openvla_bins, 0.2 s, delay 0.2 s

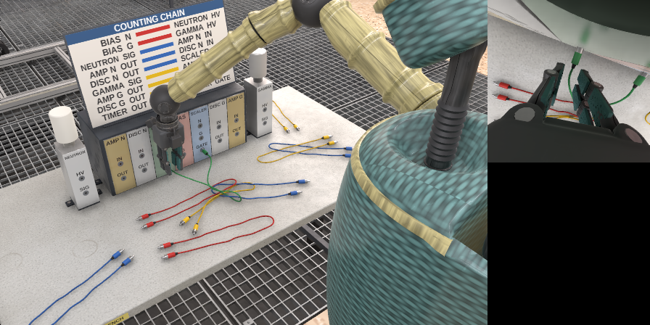R -223 5 1495, -2 78 63, 80 -37 47, 27. Camera 961, -3 -81 -59

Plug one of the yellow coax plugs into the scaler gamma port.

137 134 108 127 71 88 103
